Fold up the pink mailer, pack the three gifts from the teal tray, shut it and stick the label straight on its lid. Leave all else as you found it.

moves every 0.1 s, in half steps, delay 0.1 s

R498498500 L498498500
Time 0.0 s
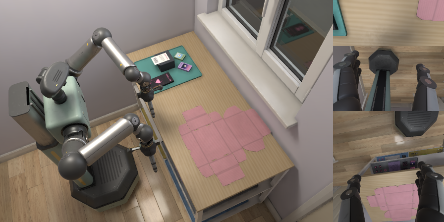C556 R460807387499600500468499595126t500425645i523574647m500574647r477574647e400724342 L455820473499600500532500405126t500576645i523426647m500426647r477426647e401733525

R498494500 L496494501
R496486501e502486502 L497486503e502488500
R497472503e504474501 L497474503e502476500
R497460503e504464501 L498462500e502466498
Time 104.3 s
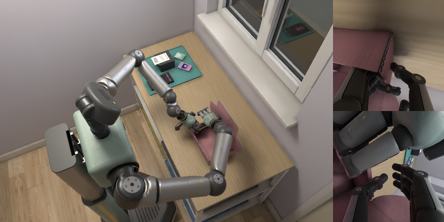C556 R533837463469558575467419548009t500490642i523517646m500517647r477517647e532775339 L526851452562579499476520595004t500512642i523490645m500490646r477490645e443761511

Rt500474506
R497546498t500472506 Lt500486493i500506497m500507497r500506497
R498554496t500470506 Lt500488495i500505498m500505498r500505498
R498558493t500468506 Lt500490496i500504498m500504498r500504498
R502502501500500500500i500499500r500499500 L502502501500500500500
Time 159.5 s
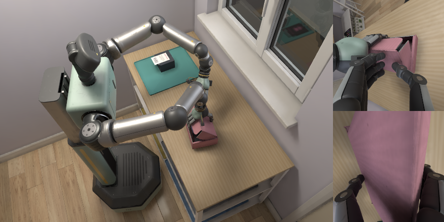C556 R526836451501600501401501485113t500434645i523564647m500564646r477564646e494730392 L526819473482579442488557581015t500517644i523484646m500484646r477484646e472737548

R501504498499502508500i500499499 L478524496502498494500i500500501
R503506499499502510500t500505502m500499501 L480528495503494492500
R504506499499500510500t500506502 L482528496501494492500t500504502
R507508498499500510500r500495502 L482530496500494494500t500506503i500501500e489514519
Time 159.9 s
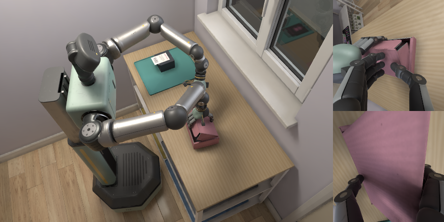C556 R527837452498600501401498485116t500432644i523564646m500566646r477567646e494730393 L523823473487581442488557582012t500513643i523483647m500484646r477484646e470739552

R505508498497502509500t500507502r500494502 L482528496501494492500t500507503
R499506497t500507502i500500501m500497501r500493502 L484526498501494492500t500508503
R492506497r500492502 L485526499501494492500t500508503
R489504496m500496501 L484530498503494492500t500509503
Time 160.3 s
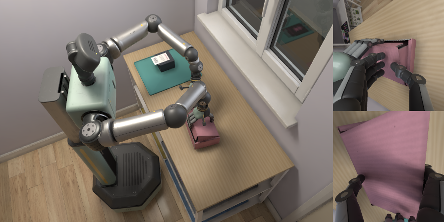C556 R527837452496600499401496484114t500434645i523565646m500566646r477568646e493731395 L520828472494581442489557581012t500514644i523484647m500484646r477484646e466742557

R485500495t500505502m500498501r500494502 L485526499503494492500t500510503
R477486494500502500500i500498500r500496501e498482489 L488526498501494492500t500510503
R465470492503502492500t500508502i500496501m500496501r500495501 L488530498501492492500t500510503
R481452470503500492500t500504500i500498500m500498500r500498500 L490528499501492490500
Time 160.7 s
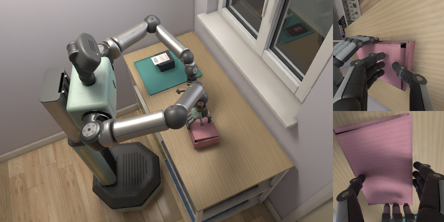C556 R523835451497600500401497485110t500436646i523563647m500564647r477564647e493729393 L518834472502582443488557581017t500518645i523484647m500484646r477484646e464745560

R512442436t500499500i500501500m500501500r500501500 L490526499503494492500
R535446413t500494498i500504499m500504499r500504499 L494522498502496494500
R541460409t500493498 L499514497t500503501
R531476430t500495499i500503500 L499504497
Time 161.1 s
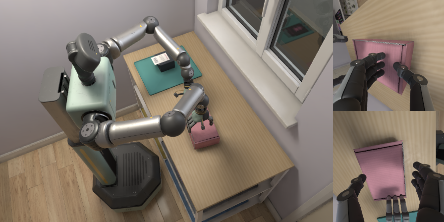C556 R527824437500600501401500485111t500436646i523564647m500565647r477565647e492721380 L517838472509582444488557581018t500520645i523484647m500484646r477484646e462748562

R513492471 L499494497t500505501i500499500m500499500r500499500
R502498494i500501500 L502472518498496495500t500507501i500497500m500497500r500497500
L508450548497490486500
L516446569494488481500t500500499
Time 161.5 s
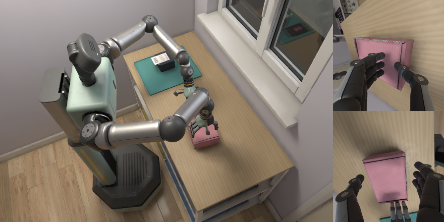C556 R530823431499600501401499485116t500432645i523566647m500566647r477566646e490719374 L518834475512582444487558581023t500524646i523482647m500483646r477483646e460748564

L523458578494488481500t500497499e442488549
L532468584494486481500t500496499e443492541
L536472583496486482500t500497499
R499500497 L524484557498490487500
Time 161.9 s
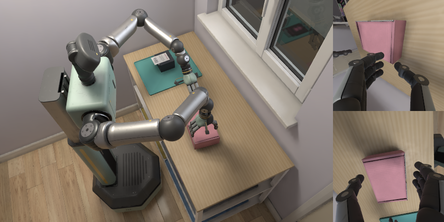C556 R530823431499600501401500485117t500432645i523566647m500566647r477566646e490719375 L525825495532576443488563577023t500522645i523481647m500481647r477481646e443745577

L509492522
hold
hold
hold
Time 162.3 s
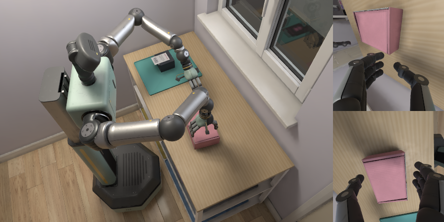C556 R530823431499600501401500485117t500432645i523566647m500566647r477566646e490719374 L527824498534575443489563577022t500521645i523481647m500481647r477481646e441745579

hold
L497500497
R499500497 L498500495
hold
hold
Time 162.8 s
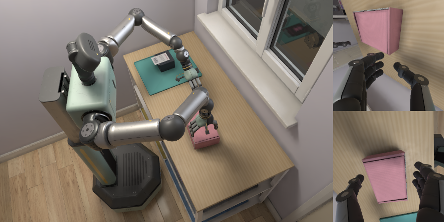C556 R530823431499600501401500485117t500432645i523566647m500566647r477566646e490719375 L527824498534575443488563577022t500521645i523481647m500481647r477481646e441745579

hold
R503498491498524499500t500503500i500497500m500497500r500497500 L463494538498470506500t500502500i500497500m500497500r500497500
R507500481499548497500t500506500i500494500m500494500r500493500 L427490578495440513500t500506500i500494500m500494500r500494500
R505498480499554496500t500510500i500491500m500491500r500490500 L411488594496428516500t500509500i500491500m500491500r500491500
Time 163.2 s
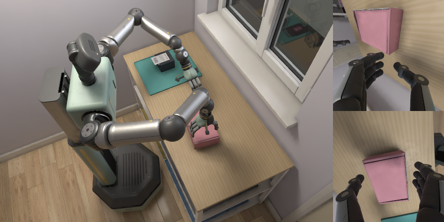C556 R531823430500600500400500497114t500433645i523565647m500565647r477565646e491721373 L522824504540576449474563573024t500522645i523480647m500480647r477480646e429746584

R504498478499554497500t500510500i500490500m500490500r500489500 L415488590496428516500t500511500i500489500m500489500r500489500
R509502476499556497500t500508500i500490500m500495500r500494500 L420490588496430516500t500510500i500491500m500490500r500490500
R511504476499556497500t500506500i500495500m500495500r500494500e501508496 L422494587496434516500
R510504478499556497500t500502500i500499500m500499500r500499500 L421496591496436516500m500497500r500497500
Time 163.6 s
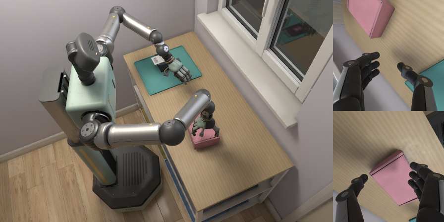C556 R533823425501600498408502539095t500443645i523553647m500555647r477554646e491723371 L504822525553580472434560546046t500532645i523469647m500469647r477469647e404747590

R507500479499554497500t500501500i500497500m500495500r500495500 L419498590499442515500
R507500479497554497500t500497499i500498500m500498500r500498500 L419502590500446513500
R508500477497554497500t500500499m500497500 L421506591498448512500e414514491
R508500477499554496500t500502500m500499500r500499500 L421512591498452512500e418516486
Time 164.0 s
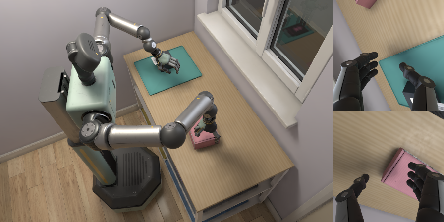C556 R535824422502600496428504569090t500444645i523551647m500552646r477551646e491725369 L488822543553584492417554516050t500535645i523467647m500467647r477467647e389748589

R507500479499554496500t500510500i500495500m500494500r500495500e499496502 L423512591499456510500e420514480
R508500477499556497500t500502500i500499500m500499500r500500501e500494506 L423514591499460510500e421510476
R509500480499552497500t500503500i500499500m500499500r500499500e501502504 L420516593499462510500e425508471
R505502487499532497500t500499500i500502500m500502500r500502500 L420518593499462510500e434504472
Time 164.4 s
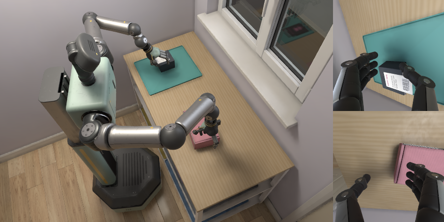C556 R537824417502600494462506592083t500449645i523549647m500549646r477548646e491725369 L471825563547588507413547485050t500535645i523467647m500467647r477467647e369751584

R500500494 L427516586499464508500e446504472
Rm500501500 L453508553500478506500
L483502517501492503500
hold
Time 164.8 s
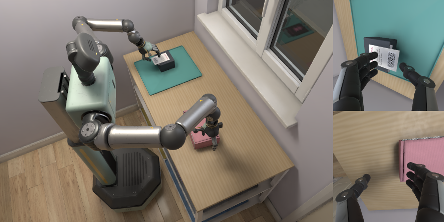C556 R538824416502600493476507597085t500448645i523550647m500550646r477550647e491726369 L456828581539591516416542464050t500535645i523467647m500467647r477467647e356752579

hold
hold
hold
L500522506500502500500
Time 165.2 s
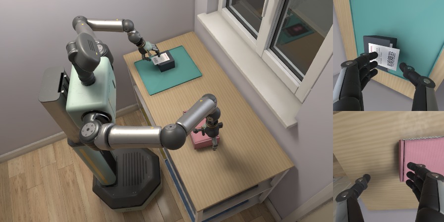C556 R538824416502600493475507597085t500448645i523550647m500550646r477550647e491726369 L457828581538591517416542464050t500535645i523467647m500467647r477467647e357752579

L502548511
L505558510500502500500
L504554506e513508507
L511532506
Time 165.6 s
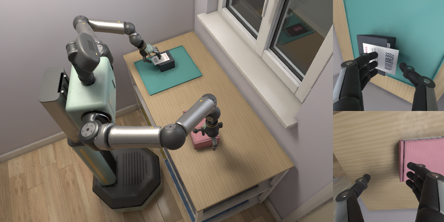C556 R538824416502600493475507597085t500448645i523550647m500550646r477550647e491726369 L457837583538591516416541465050t500535645i523467647m500467647r477467647e358752580

L517506506t500498500i500502500m500502500r500502500
L510490501m500501500r500501500
L501484498t500494499i500504499m500503500r500503500
L495482496t500497500
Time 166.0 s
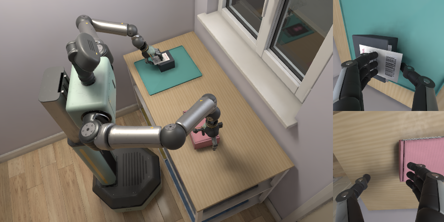C556 R538824416502600493475507597085t500448645i523550647m500550646r477550647e491726369 L460841584538591516416542465049t500534645i523468647m500468647r477468647e361753581

L494482498t500495500i500505500m500505500r500505500
L496484499t500496500i500505500m500505500r500505500
L497486497t500495500m500505500r500505500
L499486497t500495500i500505500m500505500r500505500
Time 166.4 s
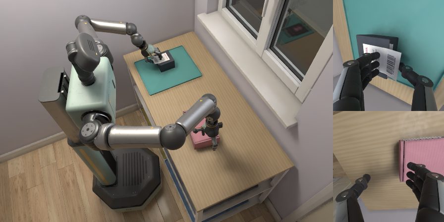C556 R538824416502600493475507597085t500448645i523550647m500550646r477550647e491726369 L459837584538591516416542465039t500529645i523474647m500473647r477473647e360753581

L499490497t500495500i500505500m500505500r500505500
L501492498t500495500i500505500m500505500r500505500
L500492500t500495500i500505500m500505500r500505500
L502492501t500495500i500505500m500505500r500505500
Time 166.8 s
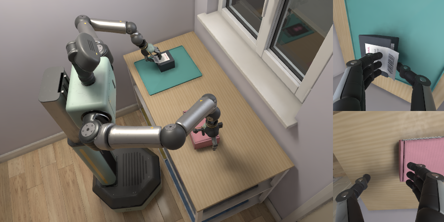C556 R538824416502600493475507597085t500448645i523550647m500550646r477550647e491726369 L460835584538591516416542465029t500524645i523478647m500477647r477478647e360752581

Lt500496500i500505500m500505500r500505500
L504498499t500496500i500505500m500505500r500505500
Lt500496500m500504500r500504500
L502498501t500496500i500505500m500505500r500505500
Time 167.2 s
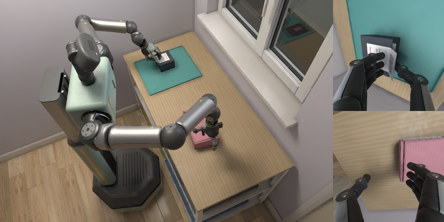C556 R538824416502600493475507597085t500448645i523550647m500550646r477550647e491726369 L460835584538591516416542465019t500519645i523484647m500483647r477483647e361752581

Lt500496500i500505500m500505500r500505500
L499498497t500496500i500505500m500505500r500505500
Lt500496500i500505500m500505500r500505500
Lt500496500i500505500m500505500r500505500
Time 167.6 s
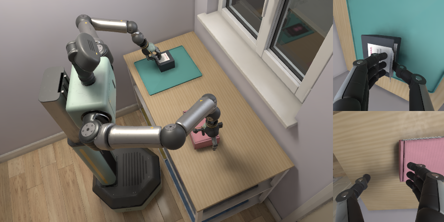C556 R538824416502600493475507597085t500448645i523550647m500550646r477550647e491726369 L461835585538591516416542465009t500515645i523489647m500488647r477488647e361752581

Lt500496500i500505500m500505500r500505500
Lt500496500i500504500m500505500r500505500
Lt500496500
L500488500t500495500
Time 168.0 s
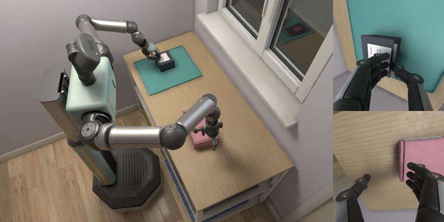C556 R538824416502600493475507597085t500448645i523550647m500550646r477550647e491726369 L461835585538591516416542465000t500511645i523495647m500494647r477494647e361752581

L506472502t500497500
L515450505t500495498i500503499m500505498r500503499e516500508
L528428510t500490494i500506497m500508496r500506497e529498515
L535420515t500486492i500508496m500510495r500507496e538494518
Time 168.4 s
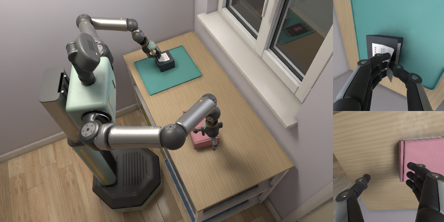C556 R538824416502600493475507597085t500448645i523550647m500550646r477550647e491726369 L463829585539591516416542465000t500509645i523496647m500494648r477496647e363752582

L535418515t500488493i500506497e546478519
L526430509m500511495r500504498e537468515
L512446502t500490496m500513495e522472510
Re501500504 L503462499t500491496i500501500e509480503
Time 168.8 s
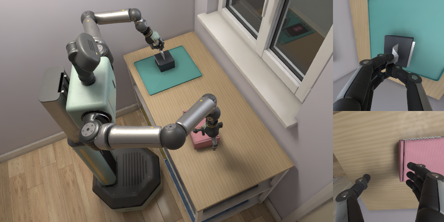C556 R538824416502600493475507597085t500448645i523550647m500550646r477550647e491725369 L471811589538591516416542465000t500506643i523503643m500493647r477503643e371747585

Lr500501500
hold
hold
hold
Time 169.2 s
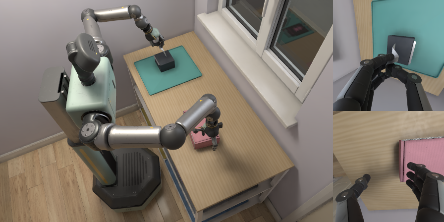C556 R538824416502600493475507597085t500448645i523550647m500550646r477550647e491725369 L471808589538591516416542465000t500506643i523503643m500493648r477504643e371746585

hold
L518498449494516487500m500514494e487492495
L538500399488534474500e476492491
L542504381485540469500e476500491
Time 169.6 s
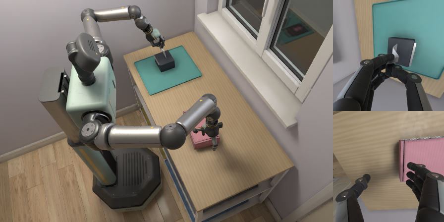C556 R538824416502600493475507597085t500448645i523550647m500550646r477550647e491725369 L473809585543590512416544469000t500506643i523504643m500493648r477504643e370745585

L545508380485540469500e489508496
L547510381485540469500e501510503
L548512379484542469500e513510507
Re501502503 L548512379482542468500e528510510
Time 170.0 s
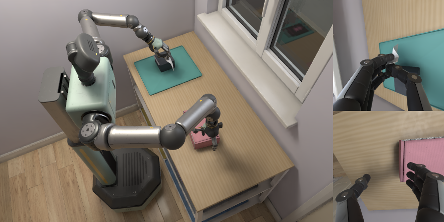C556 R538824416502600493475507597085t500448645i523550647m500550646r477550647e491725369 L483810559561578488421560487000t500506643i523504643m500493648r477504643e367746584

L547514381484540469500e548510515
Re501500503 L549512381484540467500t500492496m500515493e567510520
L548514379484540469500
L549512381484540469500
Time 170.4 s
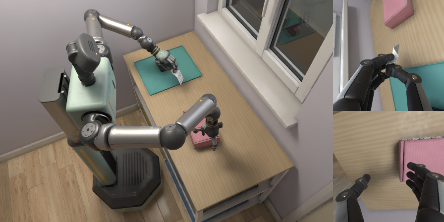C556 R538824416502600493475507597085t500448645i523550647m500550646r477550647e491726369 L495814532569560459435576501000t500506643i523504643m500493648r477504643e376748587

L549516380484542469500
L551516380484540467500
L549516381485540469500
L549516381485540469500e652534474
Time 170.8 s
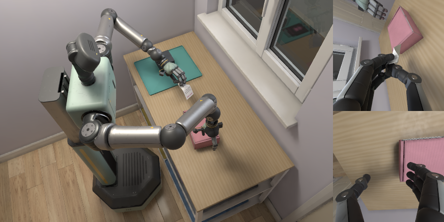C556 R538824416502600493475507597085t500448645i523550647m500550646r477550647e491725369 L507817503563535430458590508000t500506643i523504643m500493648r477504643e410753589

L549514380484540469500
L551514382485538469500
L551516380485538469500
L551514380485538469500e624566408
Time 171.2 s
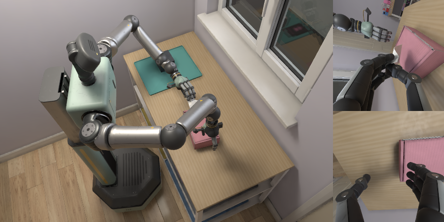C556 R538824416502600493475507597085t500448645i523550647m500550646r477550647e491725369 L517820480546516413480598507000t500506643i523504643m500493648r477504643e434761581

L547512387487536472500e611564397
L527506429491522484500t500492497m500516492
L508500473496508494500
hold
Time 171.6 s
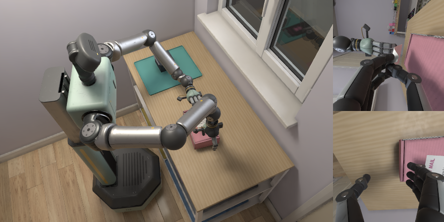C556 R538824416502600493475507597085t500448645i523550647m500550646r477550647e491725369 L527822458525500403499600500000t500506643i523504643m500493648r477504643e455773563

hold
hold
hold
L500500500
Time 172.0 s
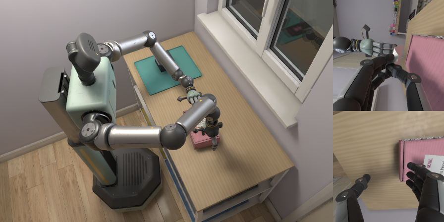C556 R538824416502600493475507597085t500448645i523550647m500550646r477550647e491725368 L526822458525500403500600500000t500506644i523504643m500493648r477504643e456773563

L502500501
hold
hold
hold
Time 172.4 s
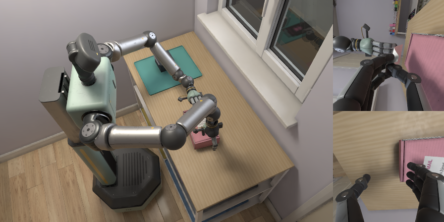C556 R538824416502600493475507597085t500448645i523550647m500550646r477550647e491725368 L527822458525500403500600500000t500506644i523504643m500493648r477504643e456773562

R496504505 L501506490512500502500
R494508511 L507514481524502504500
R493512514 L506516483536502506500i500501500m500517492
R495512515 L501514490543502509500
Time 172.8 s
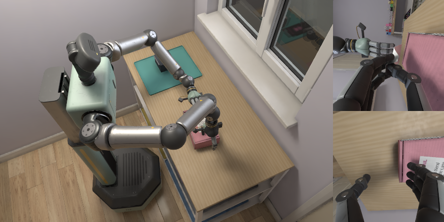C556 R537825417502600493475507597085t500448645i523550647m500550646r477550647e492726369 L528824457524508403498600508000t500506644i523504643m500493648r477504643e458770562

R493510513 L497510501549500511500
R493510513 L495510509553500513500e525408490
R493510514 L495508509555500513500e532408475
R495510515 L496508505554500515500e532426465
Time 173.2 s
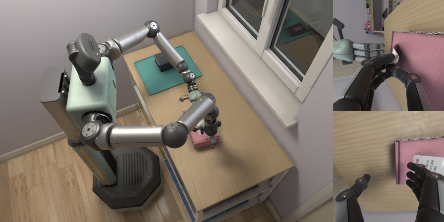C556 R537828420502600493475507597085t500448645i523550647m500550646r477550647e492728372 L528828457521543412490590542000t500506644i523504643m500494648r477504643e462752561

R495510513 L498508499550500514500e536442453
R494510511 L499508497545500512500
R495504507 L499504497528500506500
hold
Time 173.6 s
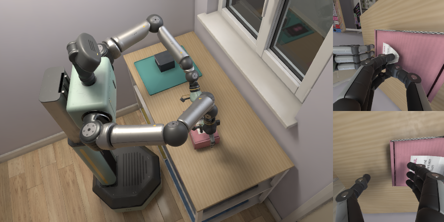C556 R536830423502600493475507597085t500448645i523550647m500550646r477550647e493729374 L528831458516573434482568571000t500506644i523504643m500494648r477504643e469738553

R497498501
Lt500492497m500518491r500501500
R498498499
hold
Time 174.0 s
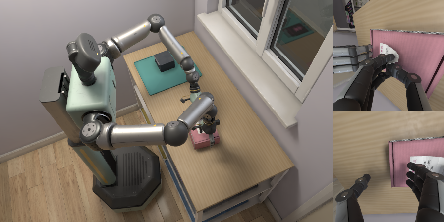C556 R536831424502600493475507597085t500448645i523550647m500550646r477550647e493730375 L528832458515577438482564575000t500506644i523504643m500494648r477504643e470737551

L497498497
L495496496
hold
hold
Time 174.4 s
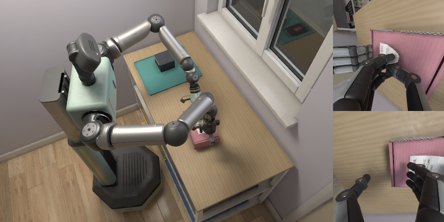C556 R536831424502600493475507597085t500448645i523550647m500550646r477550647e493730375 L528831458515577438482564575000t500506644i523504643m500494648r477505643e470737551

hold
R495512515
R491526531
R490532528
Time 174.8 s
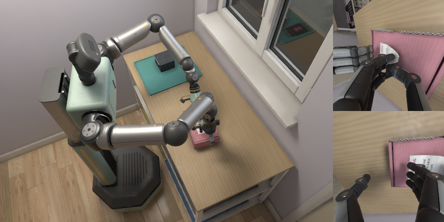C556 R535832425502600493475507597085t500448645i523550647m500550646r477550647e493730376 L527831458515577438482564575000t500506644i523504643m500494648r477505643e470737551

R493530514
R497528503
R498524499 Lt500494497i500501500m500514493
R498520495r500501501 L498498499t500497499m500505498
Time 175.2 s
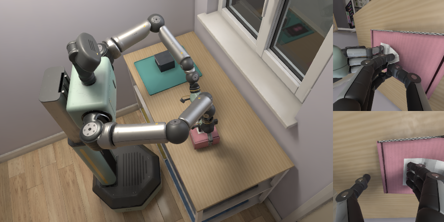C556 R534838429502600494475507597085t500448645i523550647m500550646r477550646e494734379 L528831458515577438482564574000t500507645i523504643m500494647r477505643e470737551

Lt500500499i500499500m500499500
Rr500502501 Lr500499500
Rm500501501 Lt500501500i500498500m500499500r500498500
Rr500502502 Lt500501500i500498500m500499500
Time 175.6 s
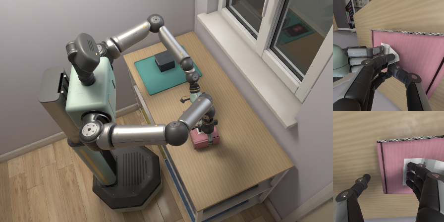C556 R534838429502600496475504597085t500448645i523551646m500550646r477550646e494735377 L527831458515577438482564574000t500507645i523504643m500492648r477505643e470737551

Lt500503500i500496500m500497499r500496500
Lt500508500i500489501m500494499r500489502
Lt500513500i500485502m500492499r500484503
Lt500515500i500484503m500493500r500484503
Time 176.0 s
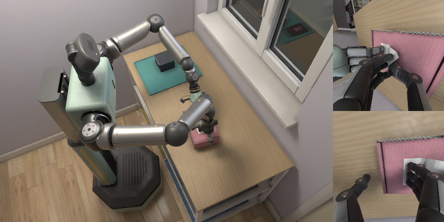C556 R534838429502600496475504597085t500448645i523551646m500550646r477550646e494735377 L527831458515577438482564575003t500510645i523500643m500490647r477501643e470737551

Rr500503502 Lt500513499m500495500r500488502
Lt500509499i500493502
Rm500502501 L499500504t500507499i500495501m500498500r500495501
Rr500503501 L495504520t500507499i500493500m500495499r500493500
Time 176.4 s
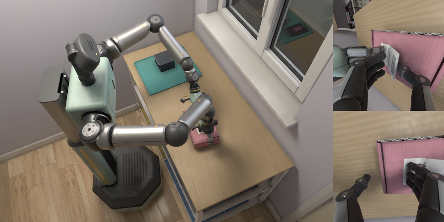C556 R534838429502600497475504597085t500448645i523551646m500550647r477550647e494735377 L527831458515577438482564574024t500525645i523485646m500483647r477485646e470737551

L490510539t500507499i500493500m500494500
L485514554t500505499r500495500
Rm500495500r500496501 L482514562t500502499e471516539
R495516490m500491501r500491502 L482508563t500501500m500499500e468514542
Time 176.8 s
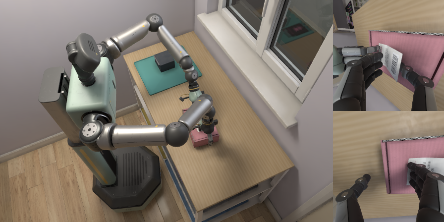C556 R535838430502600498475503597093t500448645i523551646m500559646r477560646e494735377 L526834463515576437483565574035t500531644i523478647m500478647r477478646e467738555

Rm500489501r500488502 L483500560t500495501e468506535
Ri500499501m500490501r500487502 L485490559t500493501
Rm500490501r500486502 L485478560
Rm500489501r500484501 L482458568e448490545
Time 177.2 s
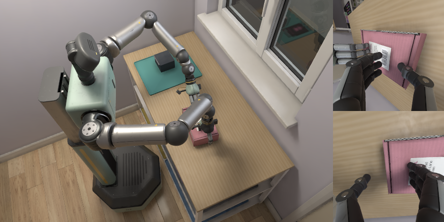C556 R534838431502600497475503597089t500448645i523550646m500555646r477559646e494735377 L522834478515576437482565574034t500529645i523477647m500477647r477477646e459739565

Rr500483501 L480448567e443490546
Rm500491500r500482501 L489462543
Ri500499500r500485501 Lt500499500
Rm500496500r500487501
